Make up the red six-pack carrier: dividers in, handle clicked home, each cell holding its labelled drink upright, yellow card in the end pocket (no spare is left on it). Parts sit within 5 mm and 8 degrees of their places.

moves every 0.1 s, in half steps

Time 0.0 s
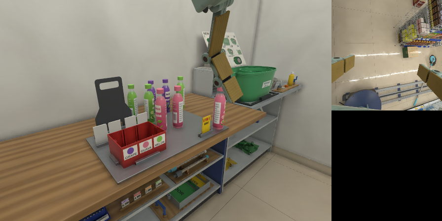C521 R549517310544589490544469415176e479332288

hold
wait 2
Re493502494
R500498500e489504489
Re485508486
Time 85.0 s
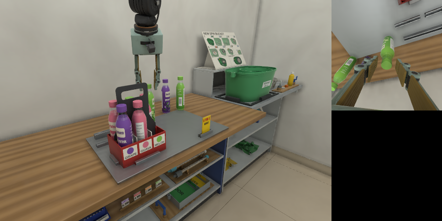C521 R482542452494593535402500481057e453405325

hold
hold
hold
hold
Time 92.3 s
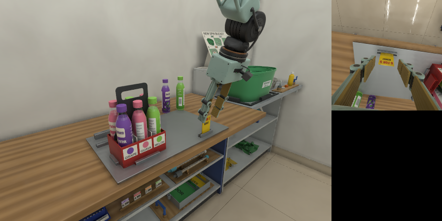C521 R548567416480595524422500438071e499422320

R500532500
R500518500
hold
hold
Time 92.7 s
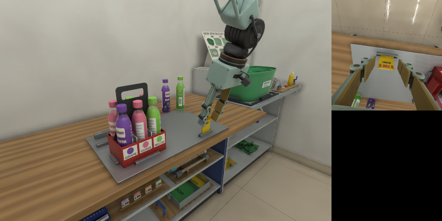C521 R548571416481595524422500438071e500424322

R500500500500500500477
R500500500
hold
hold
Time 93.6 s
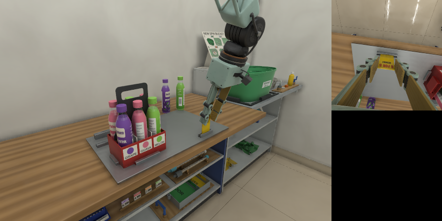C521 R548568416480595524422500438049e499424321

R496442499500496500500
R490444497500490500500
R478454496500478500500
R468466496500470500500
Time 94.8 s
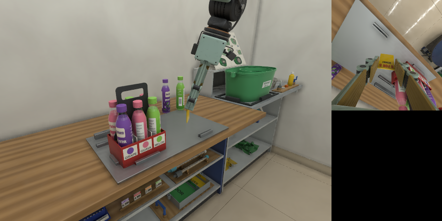C521 R529551413471595510472501404049e489417321

R458490493498462501500
R458490495498462501500
R458492493499462502500
R456492494499462502500
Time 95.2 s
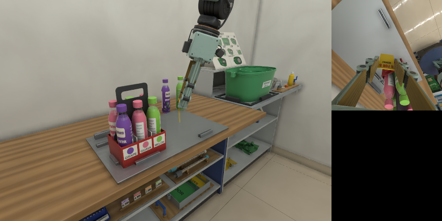C521 R519549411470595500503501400049e485416324

R458490493500462500500
R460492493498462499500
R456492492498462499500
R458494495498462499500
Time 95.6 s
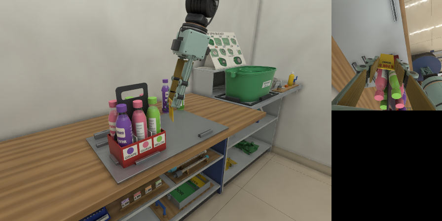C521 R510547410472596492530500405049e479415326

R456494492499462502500
R458496493499462502500
R458498493498464501500
R462502494498466499500
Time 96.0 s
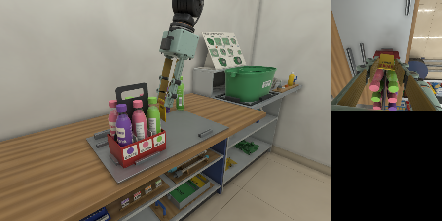C521 R503547408474596485552501414049e473414328

R472512495498476499500
R481518495500486500500
R492516498499494502500
hold
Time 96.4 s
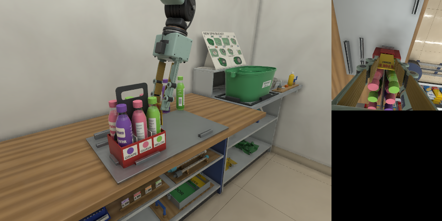C521 R498549407477595481562500422049e470414330

hold
hold
R495512495499500502500
R490526491
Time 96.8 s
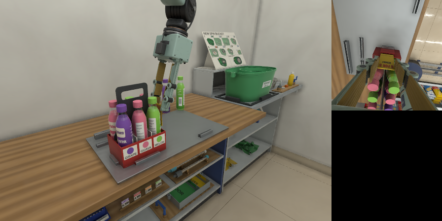C521 R498551407476595481562500422049e471414330

R492532492
R497528497
R500530500
R502534501
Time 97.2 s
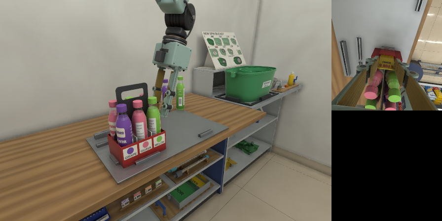C521 R497557406476595481562500422049e471416331

R500532500
R500522500500500500500
R500510500
hold
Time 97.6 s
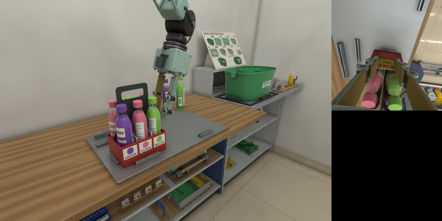C521 R497561406475595481562500422049e472418333

hold
R500500500500500500500
hold
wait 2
R500500500500500500514
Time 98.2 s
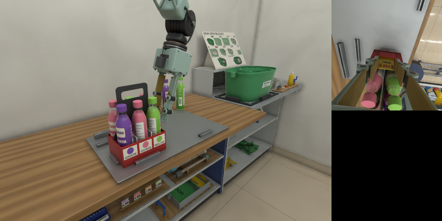C521 R497561406475595481562500422049e472418333

hold
hold
hold
hold
hold
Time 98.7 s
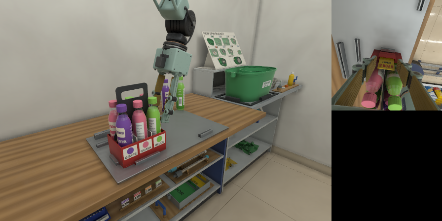C521 R497561406475595481562500422064e472418333

R505480503
R511458507500500500536
R516434509
R523424508
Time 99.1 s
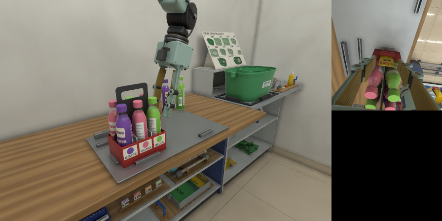C521 R499554407475595481562500422074e472416331

R534412497
R546406483
R557408466498500501500
R564416455
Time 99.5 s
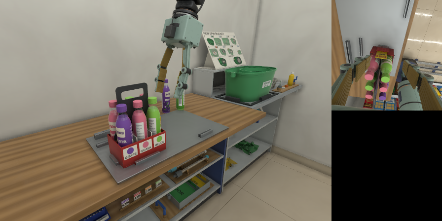C521 R508535404476595481562500422100e474412325

R569426444497500503500
R570430438
R569436436495500503500
R567442437
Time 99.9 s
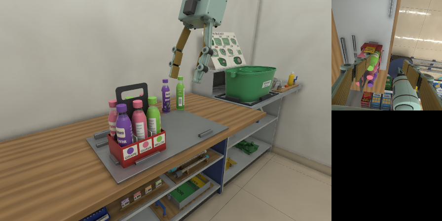C521 R522520392474595481562501421100e479407316

R553456448
R537468462496498501500
R519486482
hold
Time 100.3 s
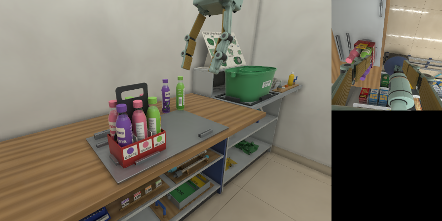C521 R530513385473594480562501421100e482406311

hold
hold
R500500500
hold
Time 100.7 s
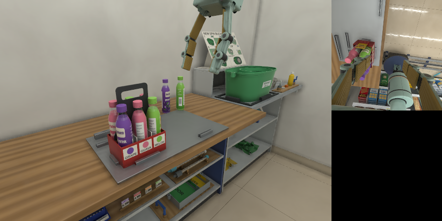C521 R530513385473594479562500422100e483406312

hold
hold
hold
hold
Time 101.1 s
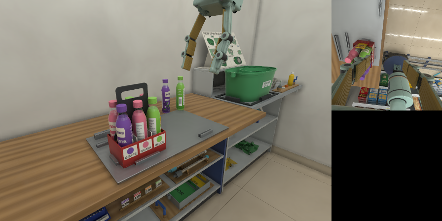C521 R530513384473594479562500422100e482406312

hold
hold
hold
hold
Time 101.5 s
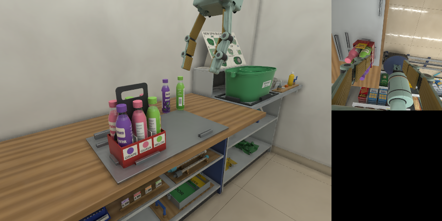C521 R530513384473594479562500422100e482406312

done
